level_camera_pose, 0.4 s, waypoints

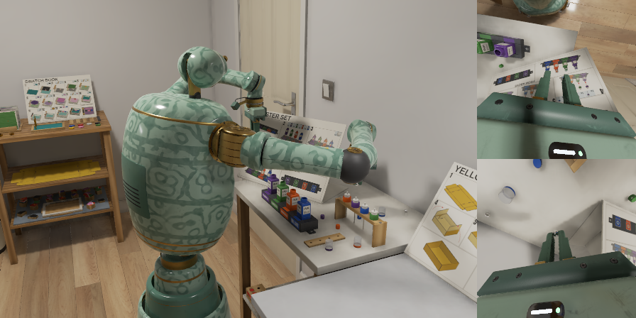R 397 592 1425, 8 93 35, -99 2 17, 10. L 51 489 1655, 1 100 -1, -29 1 96, 24. Base. Camera 691, -1 33 94, 100 3 0
R599648606508593535401502517010 L513622664501600499471501596024 B500500500

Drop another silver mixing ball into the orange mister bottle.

R581641588491594534404501470000
